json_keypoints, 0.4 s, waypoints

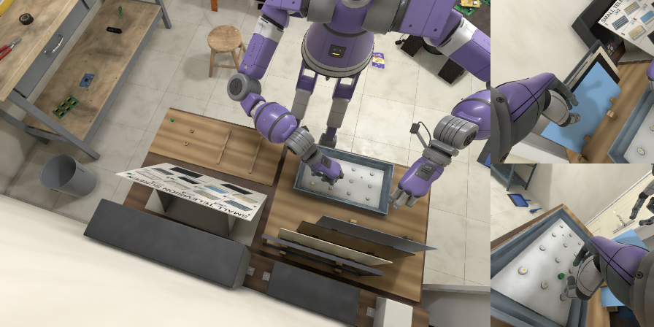R 455 79 899, 18 7 -98, -1 100 7, 13, tips 17 27 106, 17 67 108, 6 43 74, -10 40 66. L 523 264 1063, 34 1 -94, -86 41 -31, 15, tips 15 -32 125, 23 -62 125, 6 -61 125, -10 -40 66. Camera 836 -28 1853, -34 -18 -92, -31 95 -7
{"right": {"points": [434.1, 70.8, 1016.7, 455.5, 62.5, 897.7, 455.1, 95.8, 900.0], "thumb": [17.0, 26.8, 106.3], "index": [17.3, 67.2, 107.5], "middle": [6.2, 43.2, 73.9], "ring": [-9.8, 40.0, 65.6]}, "left": {"points": [482.3, 262.5, 1175.6, 508.4, 270.9, 1057.5, 538.0, 256.6, 1068.1], "thumb": [14.9, -32.0, 124.6], "index": [23.5, -61.6, 124.9], "middle": [6.2, -61.5, 125.2], "ring": [-10.0, -40.2, 66.4]}}

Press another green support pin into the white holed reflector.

{"right": {"points": [434.0, 70.8, 1016.0, 455.3, 62.5, 897.0, 454.8, 96.0, 899.3], "thumb": [16.4, 26.6, 105.3], "index": [17.2, 66.2, 106.8], "middle": [6.2, 43.3, 74.3], "ring": [-9.8, 40.0, 66.2]}, "left": {"points": [482.5, 262.3, 1174.9, 508.8, 270.6, 1056.9, 537.8, 256.6, 1067.3], "thumb": [15.1, -32.2, 124.6], "index": [23.5, -61.7, 124.9], "middle": [6.3, -60.6, 124.7], "ring": [-10.0, -40.2, 66.5]}}
